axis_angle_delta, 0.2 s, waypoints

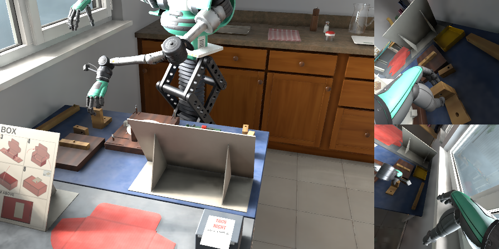R 399 -332 1158, 0 -1 -100, 98 21 0, 96, tips 15 -12 123, 21 106 124, 4 106 125, -13 107 122, -28 104 102. L 548 -46 840, 0 1 -100, -90 -43 -1, 38, tips 15 -20 124, 24 -73 125, 6 -73 125, -10 -40 66, -22 -39 59. Base. Camera 1293 1301 1542, -62 -63 -46, -71 70 0

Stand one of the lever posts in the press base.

right position: 0.0 0.0 0.0; thumb: 0.0 0.0 0.0
left position: 0.0 0.1 0.0; gripper: 3.4; thumb: 0.0 -0.3 0.0; index: 0.0 0.2 0.0; middle: 0.0 0.3 0.0; ring: 0.0 -0.1 0.0; little: 0.0 0.0 0.0
base: 0.0 0.0 0.0
